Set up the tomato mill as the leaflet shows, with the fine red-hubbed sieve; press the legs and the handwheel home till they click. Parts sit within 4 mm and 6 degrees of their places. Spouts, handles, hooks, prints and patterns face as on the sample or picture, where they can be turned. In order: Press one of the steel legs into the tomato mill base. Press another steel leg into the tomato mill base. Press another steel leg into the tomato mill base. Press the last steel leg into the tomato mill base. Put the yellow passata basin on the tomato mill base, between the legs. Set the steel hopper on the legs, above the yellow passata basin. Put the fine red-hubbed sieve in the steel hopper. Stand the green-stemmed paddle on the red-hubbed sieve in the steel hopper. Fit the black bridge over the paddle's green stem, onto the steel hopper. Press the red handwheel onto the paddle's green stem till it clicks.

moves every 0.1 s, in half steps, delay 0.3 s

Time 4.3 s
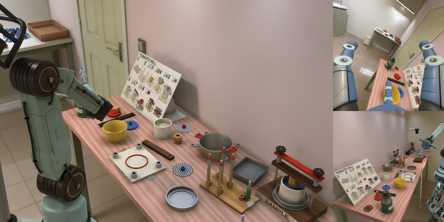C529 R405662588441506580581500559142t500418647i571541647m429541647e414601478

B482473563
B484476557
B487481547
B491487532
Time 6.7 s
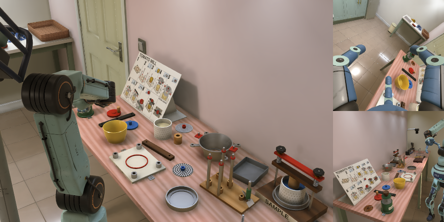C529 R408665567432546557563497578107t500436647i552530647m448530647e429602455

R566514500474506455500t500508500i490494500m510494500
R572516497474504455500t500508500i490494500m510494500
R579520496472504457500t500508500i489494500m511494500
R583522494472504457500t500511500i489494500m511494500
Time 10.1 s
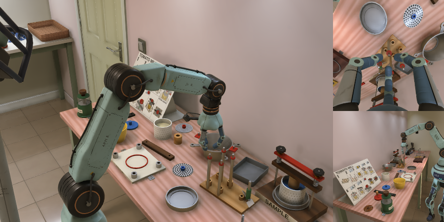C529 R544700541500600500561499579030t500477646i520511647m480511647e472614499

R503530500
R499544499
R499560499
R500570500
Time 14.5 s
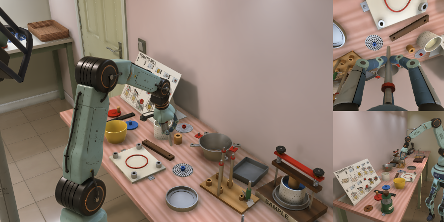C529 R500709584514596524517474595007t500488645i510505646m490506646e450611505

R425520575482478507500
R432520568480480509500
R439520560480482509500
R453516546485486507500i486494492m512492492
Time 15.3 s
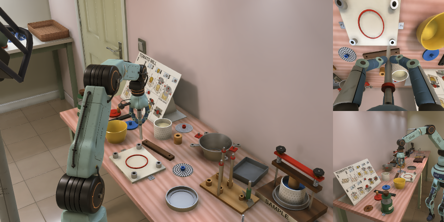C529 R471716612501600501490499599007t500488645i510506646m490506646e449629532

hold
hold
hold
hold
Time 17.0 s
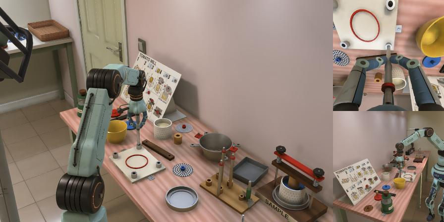C529 R470725614500600499489501599007t500488645i510506646m490505646e449633536

R500510500
R500508500
R500508500
R500510500
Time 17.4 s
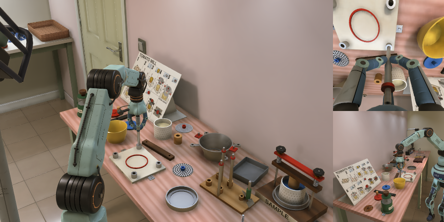C529 R470726614500600499489501599007t500488645i510506646m490505646e449633536

R500510500
R500510500
R500508500
hold
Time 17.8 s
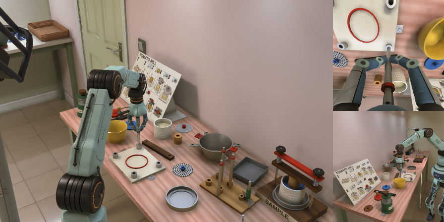C529 R470729614500600499489501599007t500488645i510506646m490505646e450634537

hold
R500500500
hold
R500502500t500508496i490495494m509494494
R500506500t500503499i497498498m503498498
R500512500t500499500i501500500m499500500
R500518500
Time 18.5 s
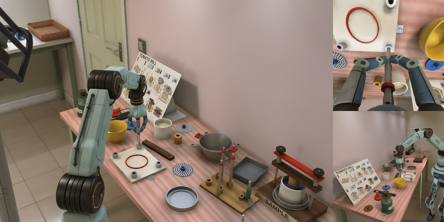C529 R470730614500600499489501599007t500488645i510506646m490505646e450634537

R500522500500500500500
R500522500i499500500m501500500
R499520499
R499520499t500501500
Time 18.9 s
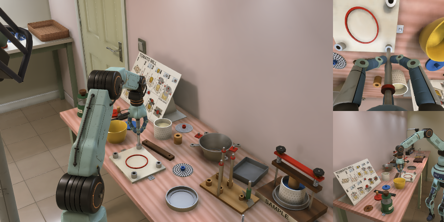C529 R470732614500600500489500599010t500487646i511506646m488506646e450635538

R500522500
R500524500
Ri499499500
Rt500501499m502499499
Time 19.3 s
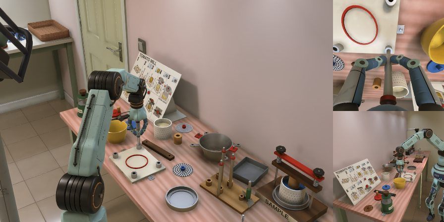C529 R470734614500600500489500599010t500487646i511506646m488506646e450636538

Ri498499499
R501520499t500495500i504502500m496503500
R501510499t500490500i509505500m492505500
R501502499t500489501i510506500m491506500
R500500500t500494501i507504501m494504501
Ri503502501
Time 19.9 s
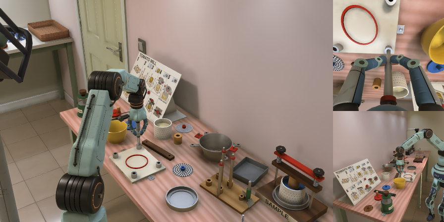C529 R470734614500600500489500599017t500483645i514508646m486508646e450636538

hold
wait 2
R500486500
R501468501
R501442501
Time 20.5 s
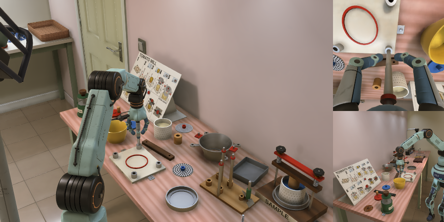C529 R469734614500600500489500599031t500477646i521512647m480512647e450635538

R500422500
R501408499
R504398499501500499500
R515398490506502497500
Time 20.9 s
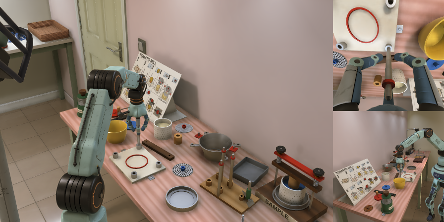C529 R470725614500600500489500599031t500477646i521512647m480512647e449632535

R532410475510502496500
R554434458517502491500
R574462446524504490500
R584484439525506488500
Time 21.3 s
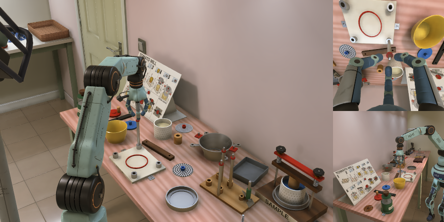C529 R472703613502600503490497599031t500477646i521512647m480512647e449624527

R588498435522506488500
R587504436517504488500
R587506439513504490500
R589506439508506491500
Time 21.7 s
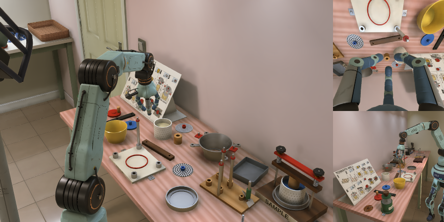C529 R489696601510597520492481598031t500477646i521512647m480512647e449613510

R588506438503506494500
R588504438497506494500
R588504441496506496500
R588506441494506497500
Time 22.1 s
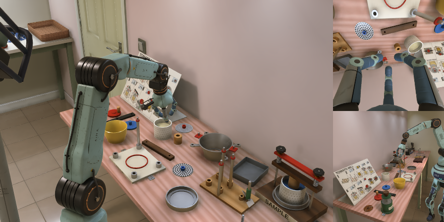C529 R505697590516595528493473596031t500477646i521512647m480512647e451610504

R589506439492506500500
R589504439487506504500
R588506441486506509500
R590506442483506514500
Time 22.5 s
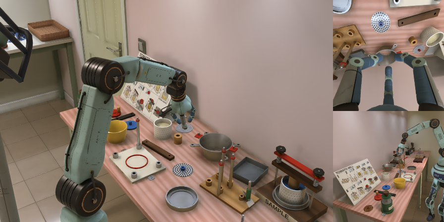C529 R525698577519595525497475597031t500477646i521512647m480512647e457610501

R590506442480506517500
R583508446480504517500
R573510454482504516500
R550514468486502512500
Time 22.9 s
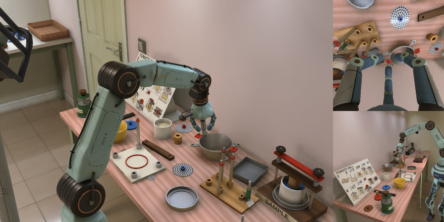C529 R547699562511599513503487599031t500477646i521512647m480512647e474618505

R529516481492502506500
R511510491496502501500
R503504497
hold
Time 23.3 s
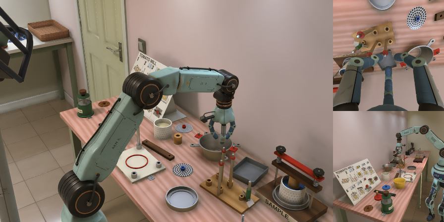C529 R560701553501600501506499600031t500477646i521512647m480512647e487627508

R500500500
hold
hold
R503512500
R504528501
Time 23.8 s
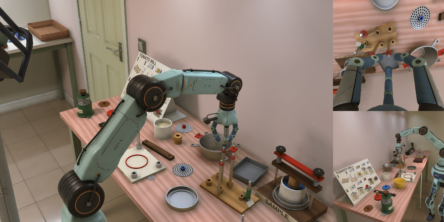C529 R561702552500600500507500600031t500477646i521512647m480512647e487628508

R504546501
R501558501
R500568500
R499572499
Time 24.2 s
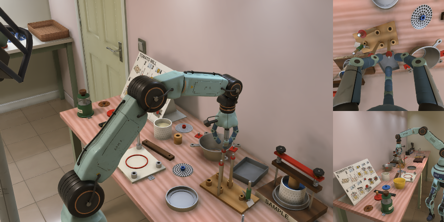C529 R562706552501600500507500600031t500477646i521512647m480512647e488629508

R499570499
R500562500
R500548500
R500530500
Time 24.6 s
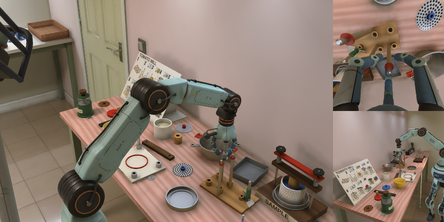C529 R562721552500600500507500600031t500477646i521512647m480512647e490632510

R499516501
hold
hold
hold
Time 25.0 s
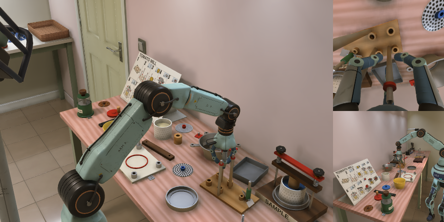C529 R562730552500600500507500600031t500477646i521512647m480512647e493635511

hold
Rt500511500i489494500m511494500
R501500501
Rt500507500i494497499m506496499
R501500501t500505498i493496496m507496496
Rt500508496i488493493m511493494
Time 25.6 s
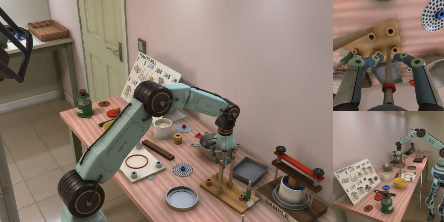C529 R562730552501600500507500600017t500484647i514508648m486509647e493635512

Rt500512494i484490491m515491491
Ri485491492m514492492
Ri486492492
hold
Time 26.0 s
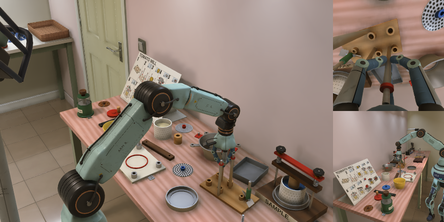C529 R562731552501600500507500600008t500488646i510506645m490506645e493635512

hold
hold
R500484500
R500464500
R497442500
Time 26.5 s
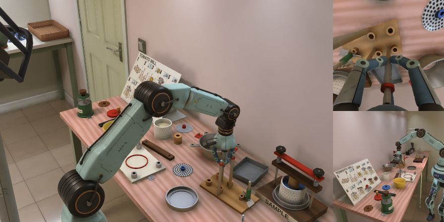C529 R562731552501600500507500600007t500488646i510505646m490505645e493635512

R492426503500498500500
R469424512506492494500
R440432522511486488500
R416458530515482484500
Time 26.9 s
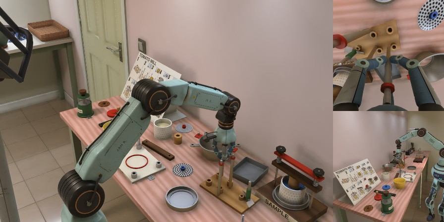C529 R561719553501600500506500600007t500488646i510505646m490505645e490631510

R402484536517480483500
R399498536517478483500
R399498536514478486500
R397498537510478487500
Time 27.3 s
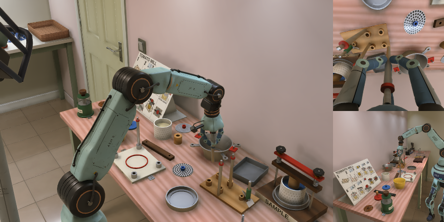C529 R548710558510599510495491599007t500488646i510505646m490505645e477620506

R397500537507478490500
R400500537506478494500
R400498537506478497500
R400500537503478500500
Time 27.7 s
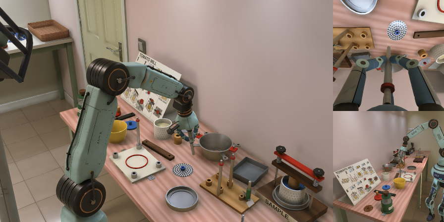C529 R525710566518596521477483596007t500488646i510505646m490505645e459611501

R400500537499478501500
R400504540496478501500
R402506538494478503500
R402510538493476504500
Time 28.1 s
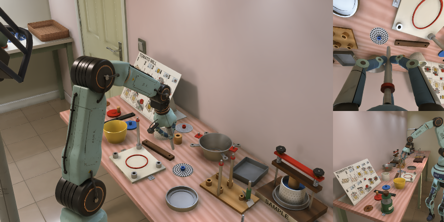C529 R501710575516595527459482590007t500488646i510505646m490505645e447607497

R402514538490478504500
R403520540487478504500
R403522540485478505500
R403526540483478506500
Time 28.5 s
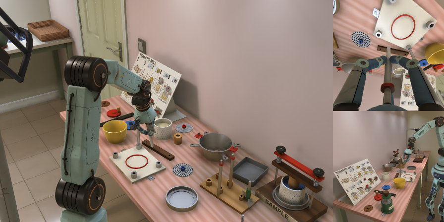C529 R479712583511597523445486583007t500488646i510505646m490505645e443607500

R404528538482478507500
R414528534482480507500
R426526531482484507500
R442520522486488506500
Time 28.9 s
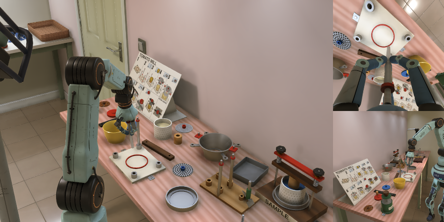C529 R460717590506599513434494575007t500488646i510505646m490505645e441610507

R463514515493492504500
R482508507497494503500
hold
hold
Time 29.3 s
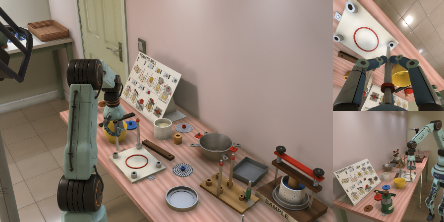C529 R445722596501600502426500568007t500488646i510505646m490505645e438617519

R500498500
hold
hold
hold
R500502500
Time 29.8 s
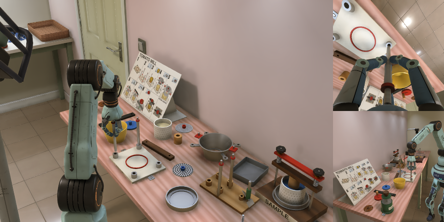C529 R444722596500600501425499566007t500488646i510505646m490505645e438618520

R500506500499500501500
R499508499497500500500
R497506500
R497506500499500499500
R499506499497500500500m513492493
R499508499
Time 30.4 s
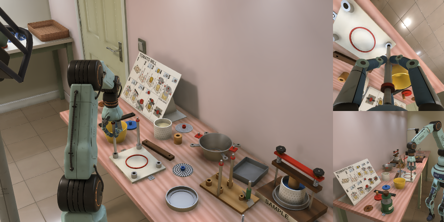C529 R443723596500600500425500566007t500488646i510505646m490505645e438618521

R500508500
R500510500
R500510500
R500500500
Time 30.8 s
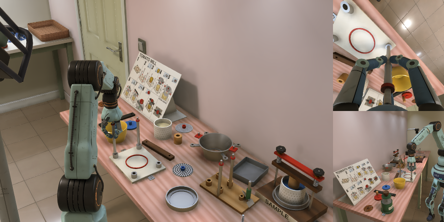C529 R443725596500600498425501566007t500488646i510505646m490505646e437619523

hold
hold
hold
hold
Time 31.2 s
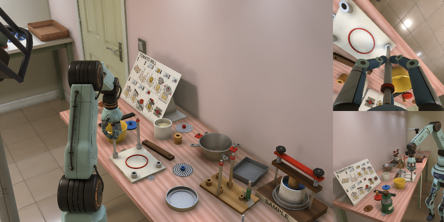C529 R443726596500600498425501566007t500488646i510505646m490505646e437619523

hold
R500492500
R500484500
R500486500
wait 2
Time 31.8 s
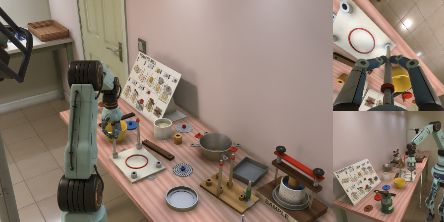C529 R443725596500600498425501566007t500488646i510505646m490505646e437619522

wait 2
R499502499
R499504499501500499500
R500504500503500497500
R500504500503500497500
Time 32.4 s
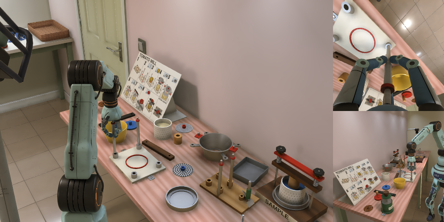C529 R443723596500600498425501566007t500488646i510505646m490505646e437619522

R500506500503500497500
R500508500
R500510500
R499510499
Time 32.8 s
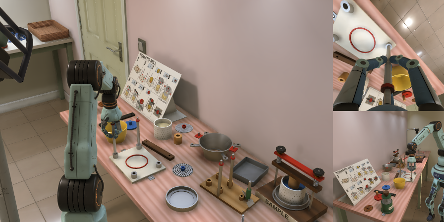C529 R443725596502600500425501566007t500488646i510505646m490505646e437619521

R499510499
R500508500
R500508500
R500510500
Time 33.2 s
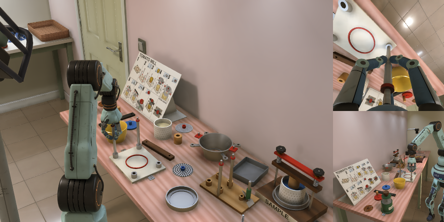C529 R443727596502600501425501566007t500488646i510505646m490505646e437619522

R500510500
R500510500
hold
R500502500m513492491
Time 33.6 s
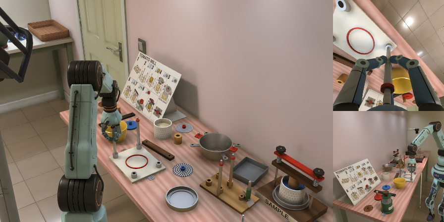C529 R443729596502600501425501566007t500488646i510505646m490505646e437619523

hold
hold
R500506500t500505497i493496496m507496496
R500514500t500501500i499500500m500500501
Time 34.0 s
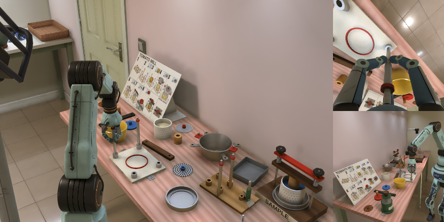C529 R443730596502600501425501566007t500488646i510505646m490505646e437620523

R500516500t500499500i501501500m499501500
R500520500
R500524500
R500520500
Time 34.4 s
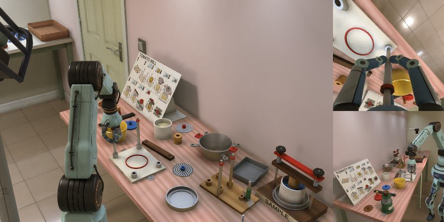C529 R443731596502600501425501566008t500487646i510506646m489505646e437620524

R501518499i499499500m501499500
R500520497
R500522500
R500520500
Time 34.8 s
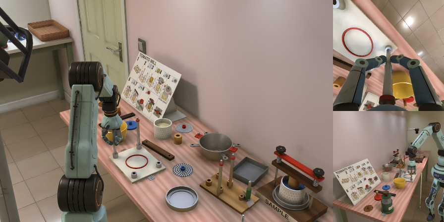C529 R443734596502600501425501566011t500486646i511507646m488506646e437622526

hold
Ri499499499m501499500
Rt500495500i505502499m495503500
R500510497t500490500i509505499m491505500
R500502497t500489500i510506500m490506500
R500502500t500495500i506504501m494504500
